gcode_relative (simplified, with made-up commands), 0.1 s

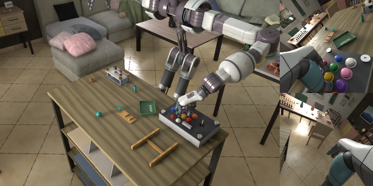R 419 -459 1312, -1 0 -100, 90 -44 -1, 119, tips 21 -14 152, 30 130 154, 6 130 155. L 552 571 975, -1 0 -100, -83 56 1, 20, tips 23 -30 154, 23 -86 155, 9 -56 78. Base. Camera 1390 1165 1862, -52 -61 -60, -76 65 0

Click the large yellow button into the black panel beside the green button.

T2 G91 G1 X0.0 Y0.0 Z8.0 A0.0 B0.0 C0.0 S19.9
